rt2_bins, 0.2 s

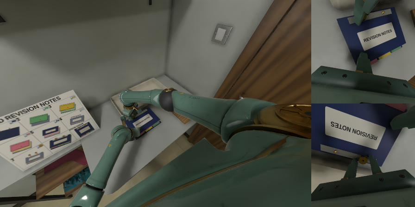R 549 -110 41, 0 0 -100, -60 80 0, 35. L 435 -79 37, 36 -37 -86, -46 -87 18, 0. Base. Head -31 50. Camera 109 -39 681, 55 -33 -77, -51 -86 0

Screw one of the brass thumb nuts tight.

0 128 128 128 128 128 41 244 128 128 128 128 128 128 255 128 128 128 128 128
